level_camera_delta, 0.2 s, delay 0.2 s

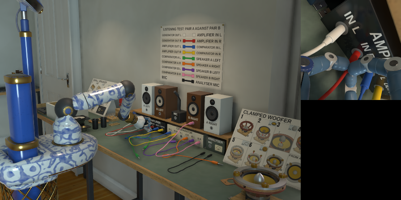R -3 612 2067, 67 49 56, 74 -43 -51, 2, tips 0 -11 134, 4 2 128, -10 6 134. Base. Camera 642, 0 20 98, 100 0 0

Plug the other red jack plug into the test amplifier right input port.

R499497498501500499514t500492499i514508506m494504499 B500500500
